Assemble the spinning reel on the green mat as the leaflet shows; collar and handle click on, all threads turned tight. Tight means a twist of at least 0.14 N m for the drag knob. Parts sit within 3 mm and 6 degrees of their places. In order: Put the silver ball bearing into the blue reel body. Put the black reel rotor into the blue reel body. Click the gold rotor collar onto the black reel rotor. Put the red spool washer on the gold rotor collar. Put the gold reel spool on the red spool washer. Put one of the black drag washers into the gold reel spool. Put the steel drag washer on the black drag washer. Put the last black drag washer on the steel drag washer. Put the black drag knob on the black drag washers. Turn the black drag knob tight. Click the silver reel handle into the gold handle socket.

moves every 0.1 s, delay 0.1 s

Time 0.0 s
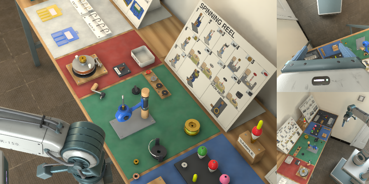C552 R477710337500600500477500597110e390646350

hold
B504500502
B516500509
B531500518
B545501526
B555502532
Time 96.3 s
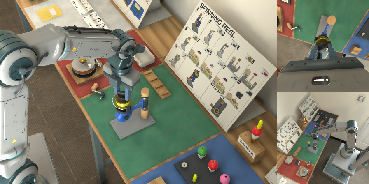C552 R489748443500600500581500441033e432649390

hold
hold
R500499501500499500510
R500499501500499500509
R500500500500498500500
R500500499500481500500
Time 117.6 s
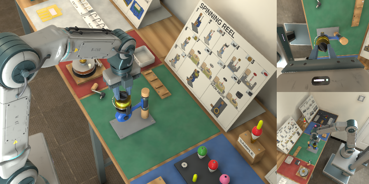C552 R489748443500600500591500542032e434649388

R500500501500554500500
R500500501500552500500
R500500501500536500500
R500499500500516500500
hold
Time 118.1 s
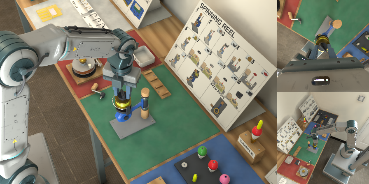C552 R489748443500600500593500464032e433649390

hold
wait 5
R499498500500501500513
hold
R500499500
hold
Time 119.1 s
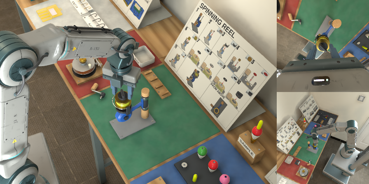C552 R489747443500600500593500463044e432649389

hold
hold
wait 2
R500501500
hold
hold
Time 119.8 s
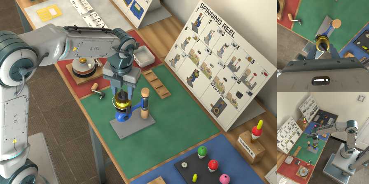C552 R489747443500600500593500463044e432649390

hold
R500490499
R499480501501499500484
R496475506502495500500
R492479514503489499500
R485495526505481499500
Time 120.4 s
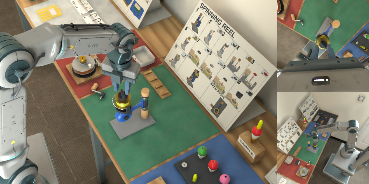C552 R488740445500600502595500467028e430648387

R479511535507475499500
R476524540508469499500
R475530539510465500500
R476533536511463502500
R478534534511463503500
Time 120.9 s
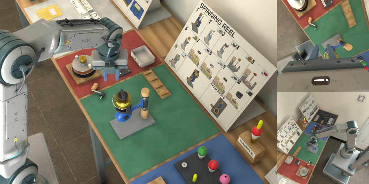C552 R478747462498599514599500513028e432649391

R479536532510463504500
R479539529509463506500
R480542525508464507500
R483545521507466507500
R487543515506473506500
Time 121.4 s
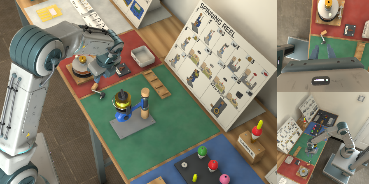C552 R467766478477595522569500572028e446657404

R492537509504480505500
R496526504502488503500
R498517501501493502500
R499508500
R500503499
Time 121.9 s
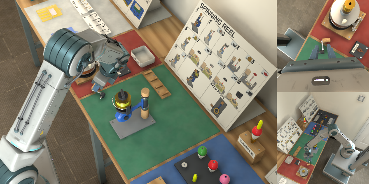C552 R463783482463591517542500591028e459669414

R500501499500500500500
hold
hold
hold
R500500500
R499502500
